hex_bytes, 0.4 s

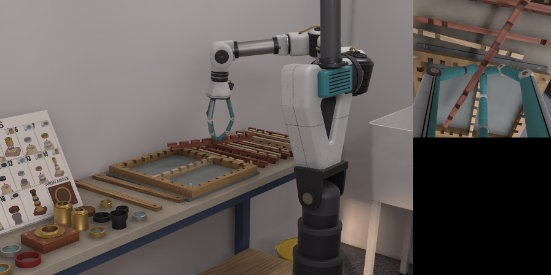R 36 593 2180, -4 100 3, 49 4 -87, 9, tips 0 -14 199, 6 7 198, -6 7 197. Base. Camera 689, 0 26 97, 100 0 0

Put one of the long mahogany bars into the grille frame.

5E783780B7DF7A414AFFE800800800800800800800800800800800800
